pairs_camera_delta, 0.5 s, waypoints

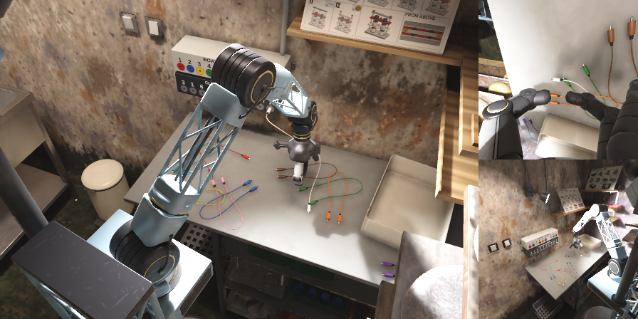R 235 70 1455, 9 83 55, 33 -54 77, 24, tips 0 -25 158, 30 125 157, 0 23 160, -30 125 156. Base. Camera 1239, -2 -70 -72

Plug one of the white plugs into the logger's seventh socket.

position x=+42 y=+56 z=+0 rotation rx=+12.5 ry=+19.0 rz=+13.8 grip=+1 thumb thumb_x=+0 thumb_y=-1 thumb_z=+0 index index_x=+0 index_y=+0 index_z=+0 middle middle_x=+0 middle_y=+1 middle_z=+0 ring ring_x=+0 ring_y=-1 ring_z=+1 | base forward=+0 left=+0 turn_left=+0.0
